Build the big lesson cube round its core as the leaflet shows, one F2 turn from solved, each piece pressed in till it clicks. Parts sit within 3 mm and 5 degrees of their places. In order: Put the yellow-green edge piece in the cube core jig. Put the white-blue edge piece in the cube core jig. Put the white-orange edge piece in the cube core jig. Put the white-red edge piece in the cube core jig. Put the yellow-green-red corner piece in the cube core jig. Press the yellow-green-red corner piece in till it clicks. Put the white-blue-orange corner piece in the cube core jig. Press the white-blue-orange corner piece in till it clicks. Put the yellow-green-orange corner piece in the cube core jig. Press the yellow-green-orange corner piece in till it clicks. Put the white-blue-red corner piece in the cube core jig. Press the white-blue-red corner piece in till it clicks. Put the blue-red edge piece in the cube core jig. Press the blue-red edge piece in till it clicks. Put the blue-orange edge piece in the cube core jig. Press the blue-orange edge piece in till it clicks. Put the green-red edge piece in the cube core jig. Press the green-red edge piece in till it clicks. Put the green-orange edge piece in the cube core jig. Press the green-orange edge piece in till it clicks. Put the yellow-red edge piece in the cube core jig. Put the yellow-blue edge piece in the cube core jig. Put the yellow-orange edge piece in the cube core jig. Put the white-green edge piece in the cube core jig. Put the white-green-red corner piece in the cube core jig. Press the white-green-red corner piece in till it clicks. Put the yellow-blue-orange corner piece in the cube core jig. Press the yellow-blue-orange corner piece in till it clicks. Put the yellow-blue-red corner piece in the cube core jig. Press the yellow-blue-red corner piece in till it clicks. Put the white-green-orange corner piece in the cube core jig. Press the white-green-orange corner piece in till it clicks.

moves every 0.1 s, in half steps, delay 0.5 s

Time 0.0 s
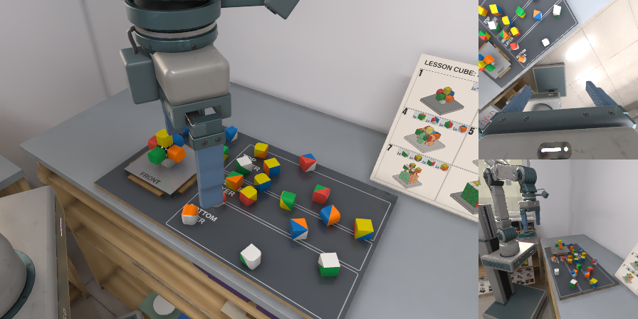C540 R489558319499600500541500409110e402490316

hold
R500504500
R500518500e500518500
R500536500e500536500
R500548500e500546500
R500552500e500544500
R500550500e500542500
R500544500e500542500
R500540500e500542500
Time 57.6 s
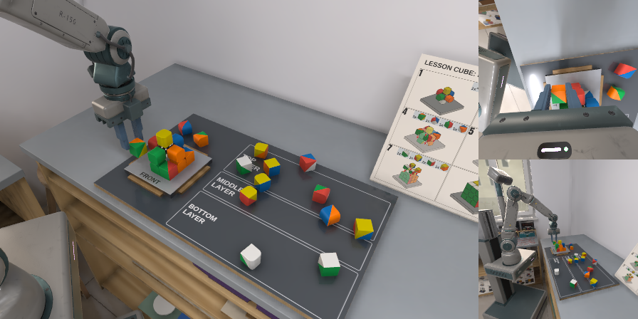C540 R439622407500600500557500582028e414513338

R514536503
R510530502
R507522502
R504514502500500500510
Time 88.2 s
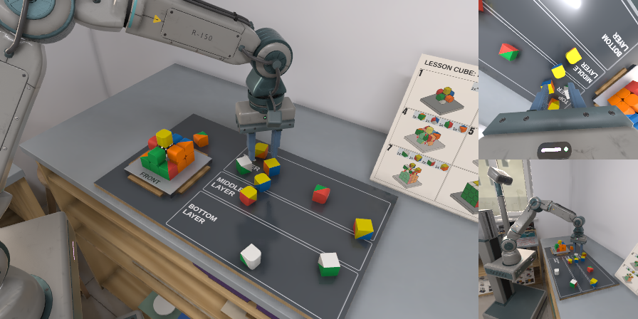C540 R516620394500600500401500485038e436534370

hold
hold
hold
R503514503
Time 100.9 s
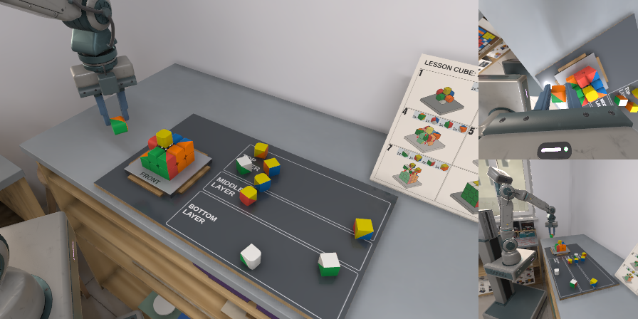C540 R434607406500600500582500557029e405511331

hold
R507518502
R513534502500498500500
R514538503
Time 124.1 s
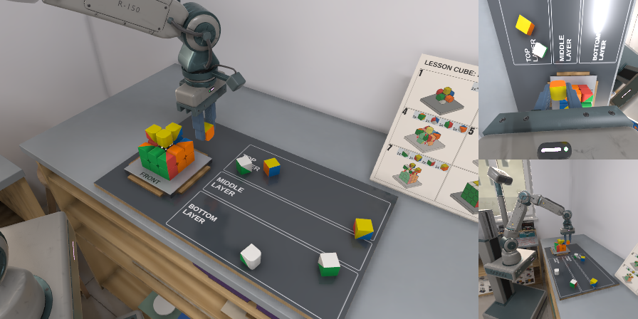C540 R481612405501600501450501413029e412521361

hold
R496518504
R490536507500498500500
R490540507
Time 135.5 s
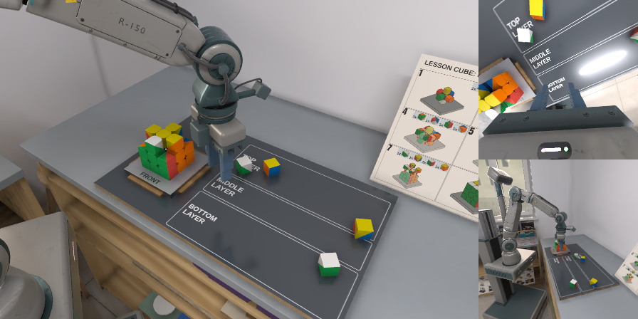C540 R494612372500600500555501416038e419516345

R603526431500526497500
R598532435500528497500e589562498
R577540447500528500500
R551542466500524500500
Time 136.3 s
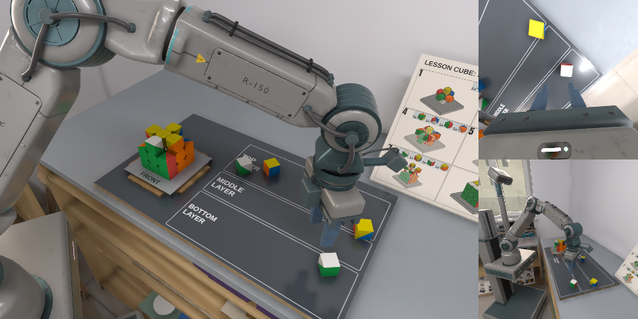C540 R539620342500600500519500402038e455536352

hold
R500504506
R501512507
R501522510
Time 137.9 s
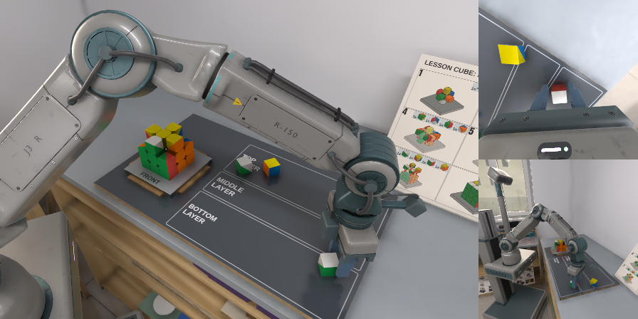C540 R546635340500600500507500400038e465545353

hold
R500476500
R496454501
R470450515500510500500
R442460532500520500500e443460524
R416464548500524500500e421452530
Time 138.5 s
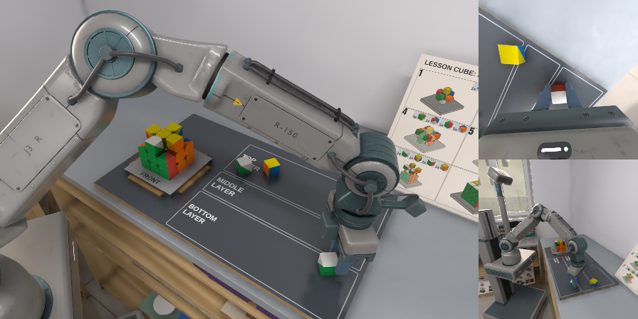C540 R546635340500600500507500400028e465545353

R402466556501524501500e407446524
R394470559501522501500
R393472562501522501500
R392472563499522501500
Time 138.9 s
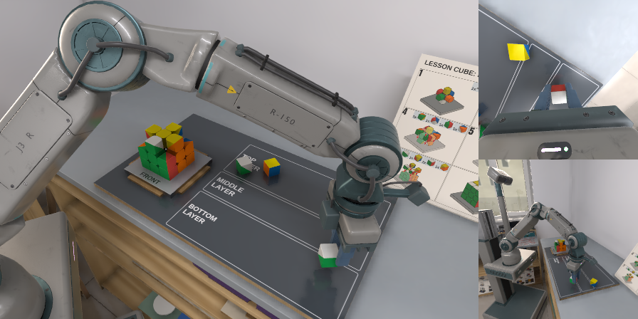C540 R543628341500600500504500400028e461541353

R392472563499522501500
R393476565500520503500
R395476563501520501500e414468473
R395476566501522501500
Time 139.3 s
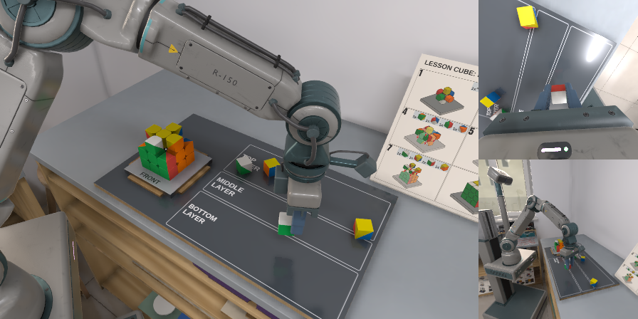C540 R524621352501600501487501401028e442530358

R393478568501522501500
R396480568500522503500
R402480568500522503500
R420486561501522501500
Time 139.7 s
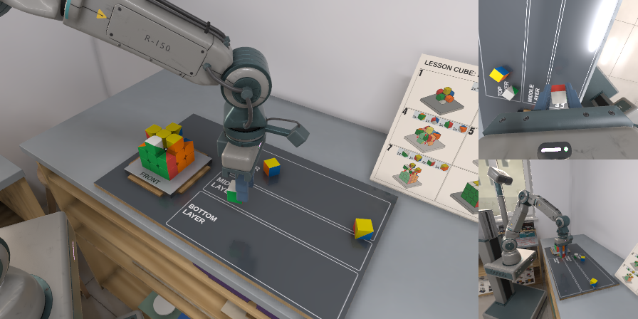C540 R501615366501600500472500404028e421520355

R442492549500520500500
R471496527500512500500e484502504
R490498510
hold
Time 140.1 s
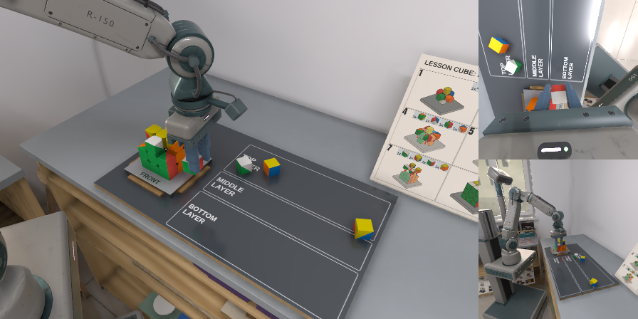C540 R478610380500600500457500410028e406515346

hold
R501516507
R501530516
R501536516
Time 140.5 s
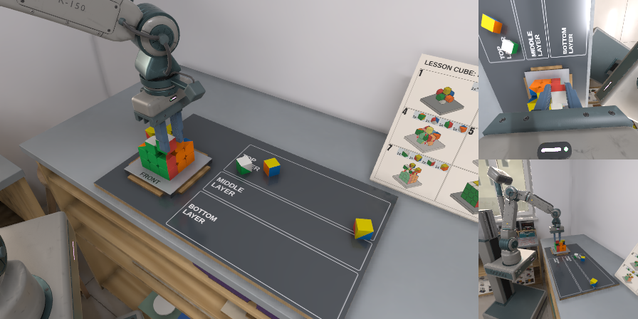C540 R466608389500600500445500416028e400513343

R500530511
R500522506
R500514503500502500510
hold
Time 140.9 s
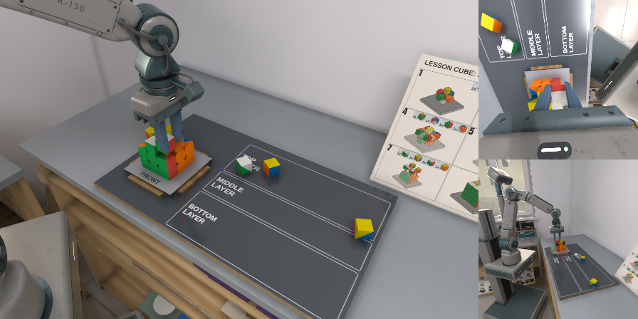C540 R465609390500600500445500416028e400514344

R501502501
hold
hold
hold
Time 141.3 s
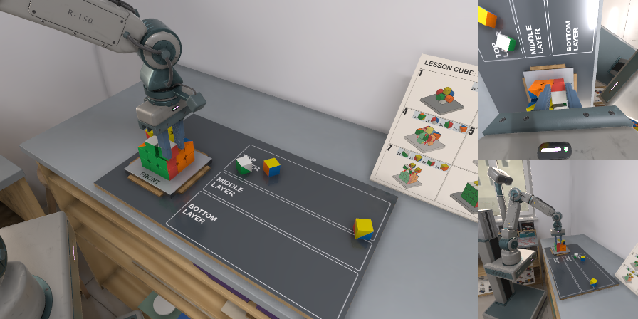C540 R465616393500600500445500416028e400516351

R506498492
R509498480
R498500469
R483500467
R477500481
R479500504
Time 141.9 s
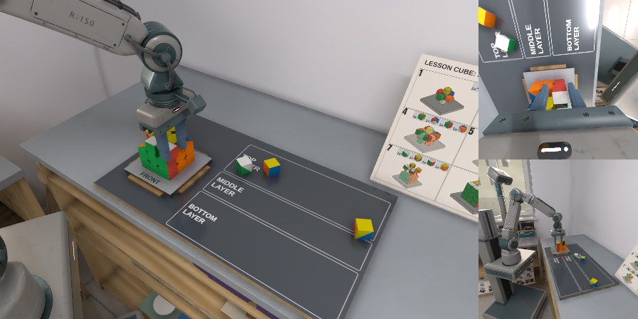C540 R465617393500600500444500417038e400516352

R483500511
R488498508
R500496500
R503490497
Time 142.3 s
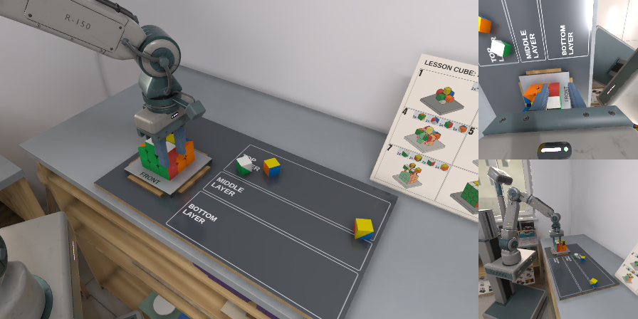C540 R465616387500600500444500417038e400514346

R503480497
R499472501
R483480514
R471496519
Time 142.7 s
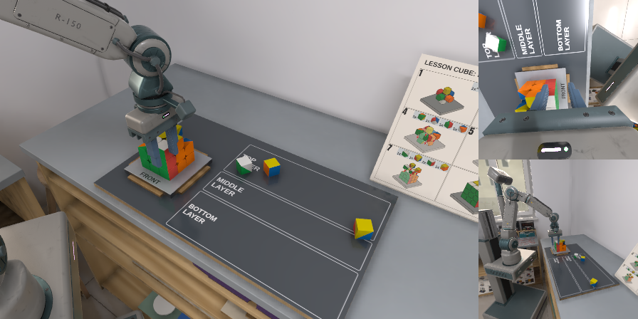C540 R461616388501600500444500417039e399514343

R478508515
R491514505e491504514
R500516500e494504520
R499518501e495504518
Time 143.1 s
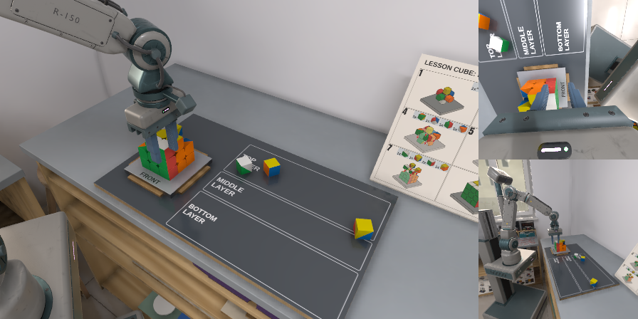C540 R462613388500600500444500417038e400513340

R499520501e497506517
Re497506514
hold
hold
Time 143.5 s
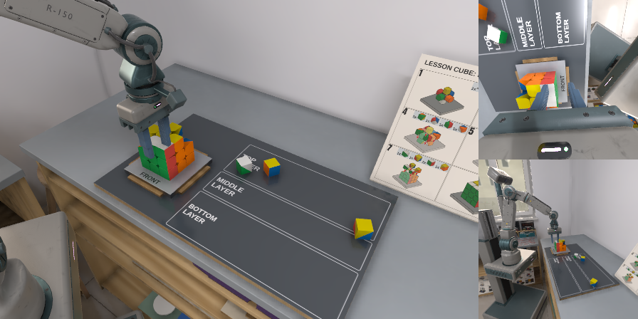C540 R458613391500600500444500417038e398513340

R504498499497502503500
R516484496497508503500
R557484499499518501500
R597496504499526501500
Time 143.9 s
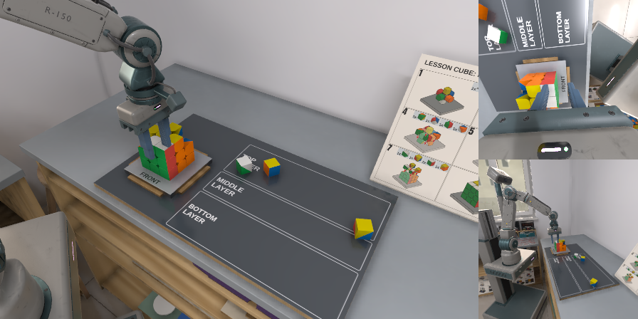C540 R458613391501600501444502417038e398513341

R626512514499530501500
R633520515500530500500
R635524515500530497500e580566603
R635526521500528497500e591574590
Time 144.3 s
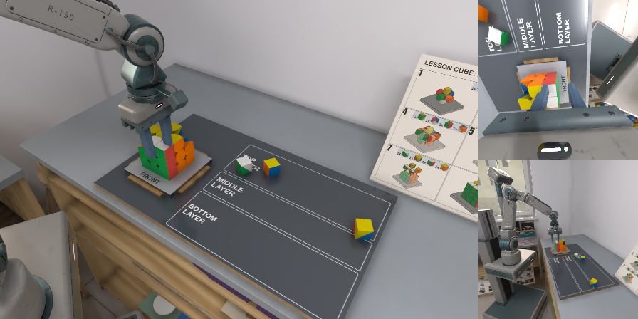C540 R459612391500600501442501418038e399513340

R634530522501528499500e601578572
R628534519501530499500
R604538517501530499500
R573536516501526499500
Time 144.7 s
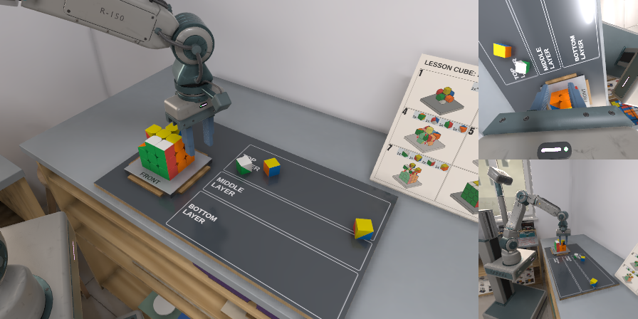C540 R479613393499600500429499430038e407522363

R538520508
hold
hold
hold
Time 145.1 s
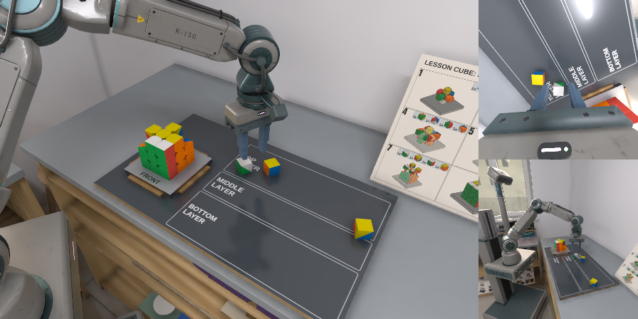C540 R511620397499600500414499449038e428539379

R501500501500502500500
hold
R501510501
R501528504
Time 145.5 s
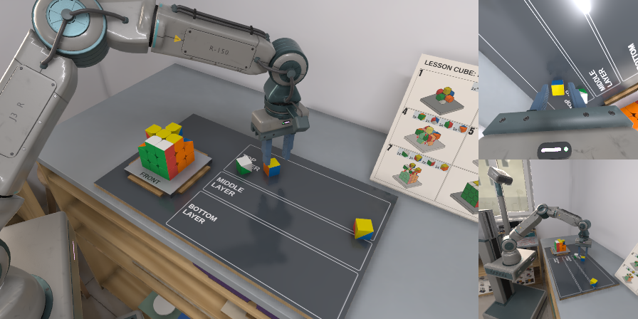C540 R521626399499600500409499460038e438547382

R503540506
R501538504
R500528500
R499518499
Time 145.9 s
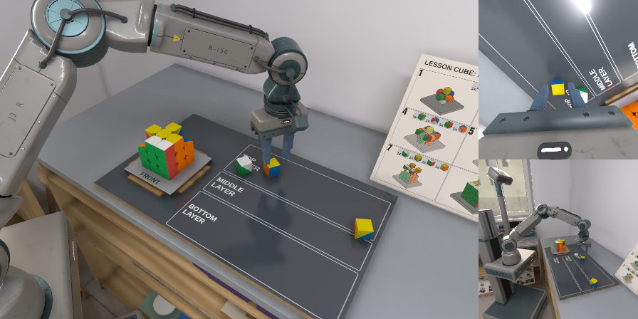C540 R521626400499600500408499460038e437547382

R500510500
hold
hold
R500500500500500500461
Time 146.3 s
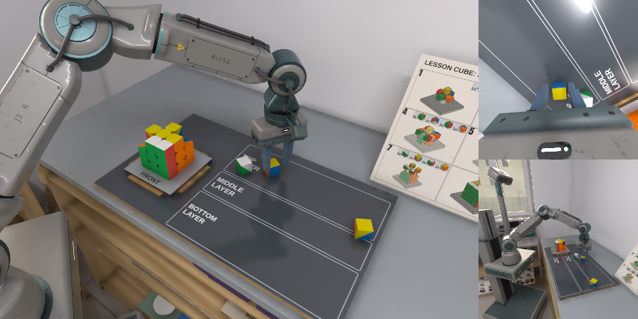C540 R521632401499600500408499460038e439549384

hold
hold
hold
hold
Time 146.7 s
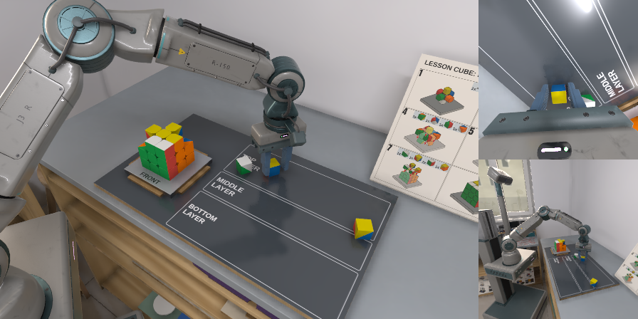C540 R521635401500600500408500460038e439550384

hold
R500468500500494500500
R497434500500480500500e486474485
R484404504500448500500e477456472
R467394509500418500500e469442461
R446396515499402499500
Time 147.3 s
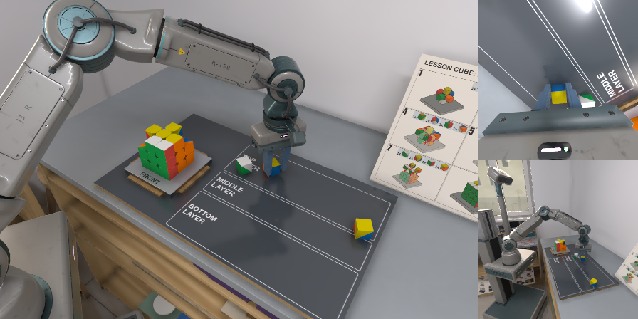C540 R521635401500600500408500460028e439550384

R424412522499400499500
R409434528499400501500
R400452531499398501500
R396470532499398501500
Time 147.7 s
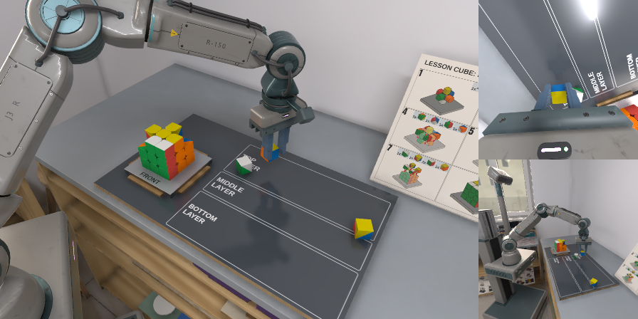C540 R519620401500600500422500438028e437545381

R393488532499400501500
R401508530499400501500e457472463
R413524527500402500500
R440534521500416500500
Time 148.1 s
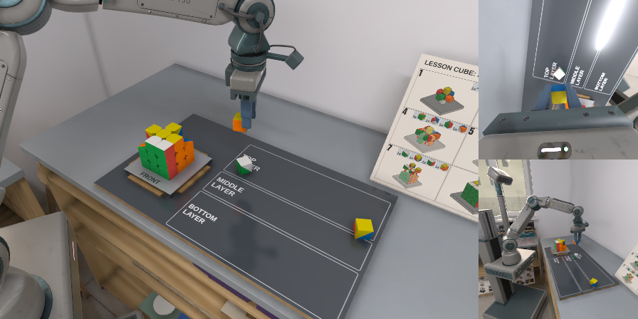C540 R505604405500600500476501403028e425530371

R469536510500438500500
R489524502500466500500
R497510500500488500500
hold
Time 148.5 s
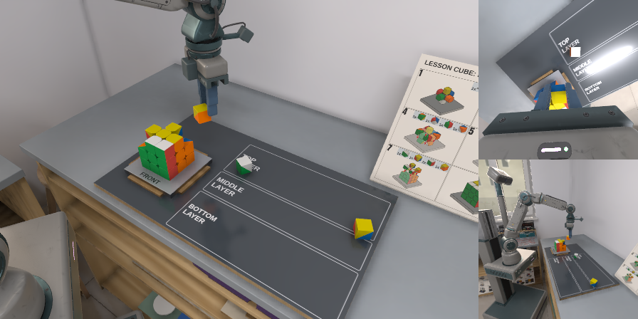C540 R481602413500600500556500417028e415522361

hold
R492514500500502500500
R484530498
R484536498500502500500
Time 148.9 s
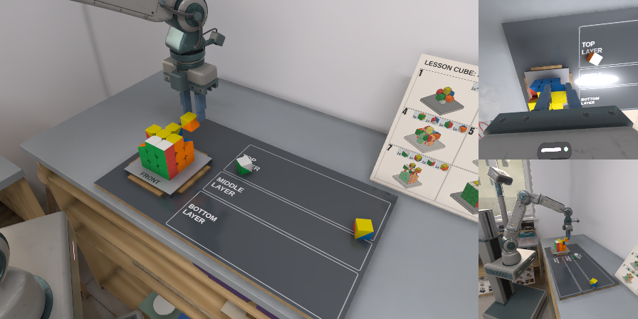C540 R474608415500600500583500445028e413520358

R490530498
R494522500
R496514501500500500510
R497506500
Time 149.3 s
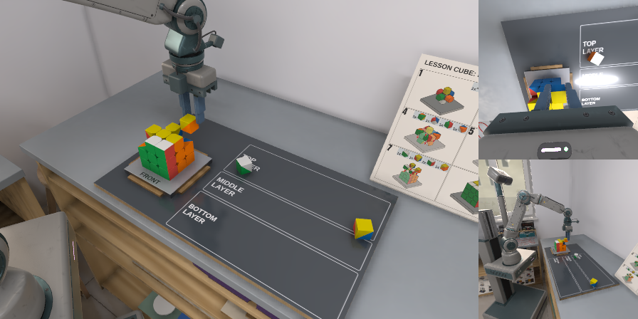C540 R473610414500600500583500445028e413520358

hold
hold
hold
hold
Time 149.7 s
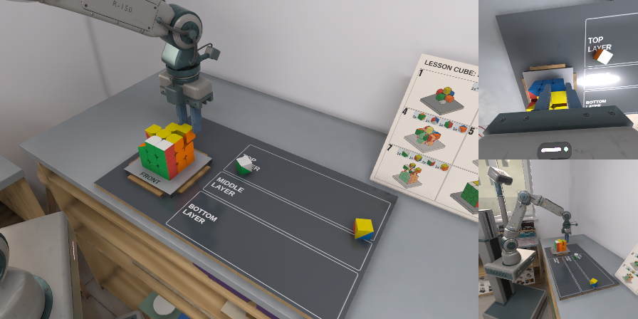C540 R471616414500600500583500444029e413521359

R510500507
R521500513
R531500501
R533500483
R518500475
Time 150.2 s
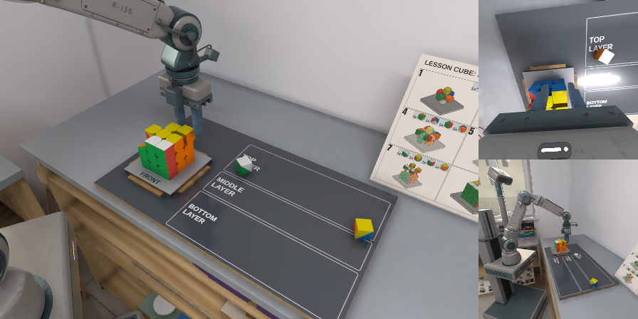C540 R471616414500600500583500444038e413521359

R498500477
R489500483
R492500488
R499496499
